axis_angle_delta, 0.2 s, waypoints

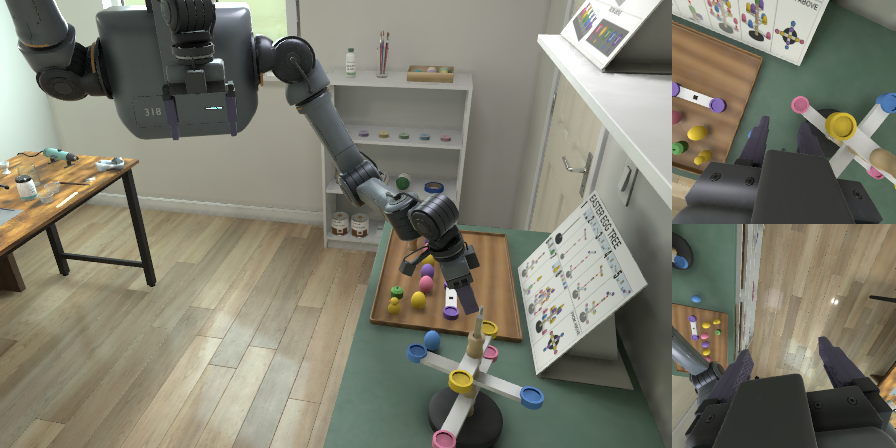R 316 55 522, 0 0 -100, 0 -100 0, 94. L 478 544 182, 9 39 -92, 98 -20 1, 41. Base. Camera 1252 145 816, -87 14 -48, 17 99 -1

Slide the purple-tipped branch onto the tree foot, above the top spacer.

left position: -2.5 1.3 -1.5; rotation: -0.18 0.04 0.98 8.6
base: 0.0 0.0 0.0
